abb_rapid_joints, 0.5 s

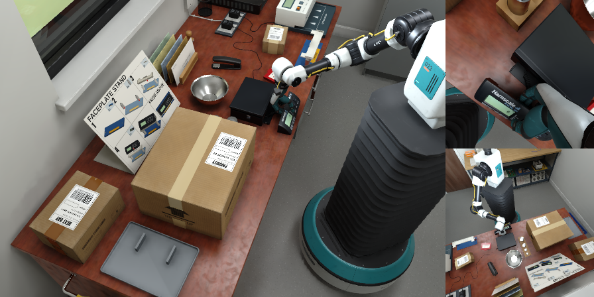R joints -8 40 101 43 -94 45, 284 -396 36, -53 41 -74, 58 -46 -67, 19, tips 15 28 124, 24 64 125, 6 60 126, -10 40 66, -22 39 60. Torso joints 384. Base. Camera 950 617 1284, -21 -58 -79, -94 34 -1
MoveAbsJ [-7.5,40.0,100.9,42.9,-93.6,45.0], vmax, fine, tool0;
g_MoveTo 19.0;
Set_thumb [14.9,28.0,124.2];
Set_index [23.6,64.4,125.4];
Set_middle [6.5,59.6,125.7];
Set_ring [-9.9,40.3,66.4];
Set_little [-21.6,39.2,60.0];
Set_torso [383.8];
Set_base [0.0,0.0,0.0];

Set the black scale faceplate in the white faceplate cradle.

MoveAbsJ [-7.5,40.0,100.9,42.8,-93.6,45.1], vmax, fine, tool0;
g_MoveTo 11.4;
Set_thumb [15.0,32.8,124.4];
Set_index [23.6,64.3,125.4];
Set_middle [6.6,52.6,125.3];
Set_ring [-10.2,40.2,65.9];
Set_little [-21.4,39.3,60.1];
